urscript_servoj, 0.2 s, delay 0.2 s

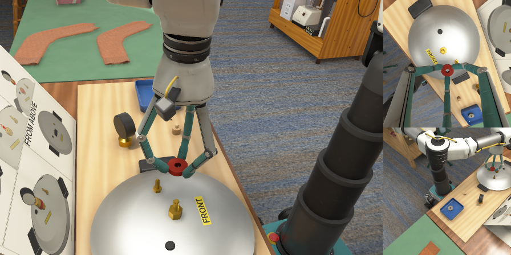R joints 83 13 -95 78 -95 83 -50, 516 73 991, -1 -1 -100, 42 -91 0, 28, tips 0 -19 199, 18 11 199, -18 11 200. Torso joints 492. Camera 659 434 1380, -32 -72 -62, -94 34 8
servoj([1.4499, 0.2249, -1.6517, 1.3545, -1.6619, 1.4509, -0.8682])
rq_move(214)
set_thumb([0.000, -0.019, 0.199])
set_index([0.018, 0.011, 0.199])
set_middle([-0.018, 0.011, 0.200])
set_torso([0.492])

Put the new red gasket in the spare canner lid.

servoj([1.4236, 0.1008, -1.6539, 1.1952, -1.6746, 1.4272, -0.9005])
rq_move(237)
set_thumb([0.000, -0.003, 0.194])
set_index([-0.001, 0.000, 0.192])
set_middle([0.002, -0.002, 0.192])
